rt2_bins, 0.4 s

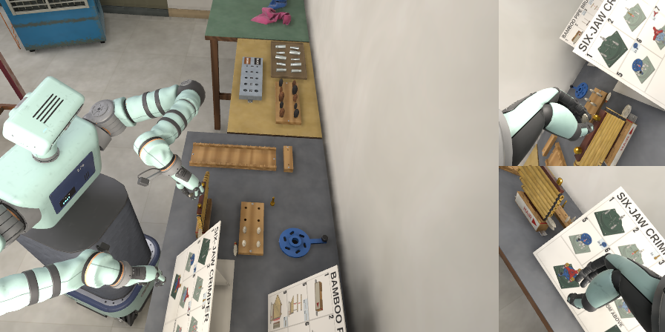R 501 -162 124, 0 0 -100, 85 53 0, 22, tips 13 22 104, 18 57 106, 4 56 105. L 504 88 218, -3 7 -100, -100 -9 2, 4, tips 13 -30 104, 18 -46 105, 3 -49 105. Base. Camera 837 -374 1063, -20 59 -78, 93 37 5

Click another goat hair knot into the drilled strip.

0 128 127 128 128 128 128 186 128 128 128 128 128 128 128 128 128 100 113 67 161 128 134 255 128 128 128 128 128 128 128 128 128 128 128 128
